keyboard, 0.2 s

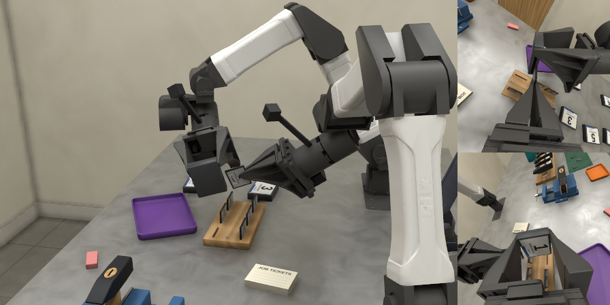R -55 358 917, 8 46 -88, -97 25 4, 54. L 22 379 921, -81 56 14, 0 -24 97, 3. Camera 512, -1 34 94, 100 3 0

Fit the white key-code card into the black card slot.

R> x10 L> a6 s3 q1 x3
